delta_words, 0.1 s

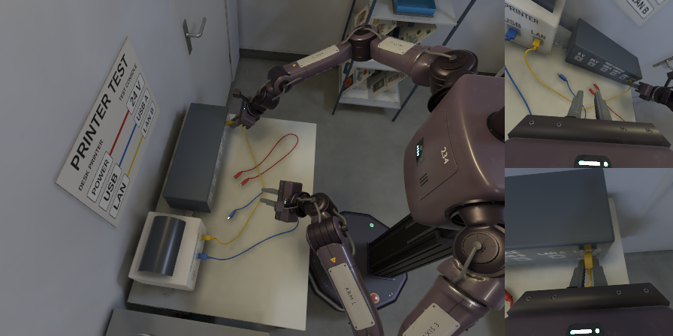R -75 967 716, -60 80 9, 13 -1 99, 14. L 38 853 360, -64 62 45, 14 -48 87, 21. Base. Camera 1027, 0 88 47, 100 0 0

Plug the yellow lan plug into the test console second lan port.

R up 1 tipaway 0 open 12 B500500500
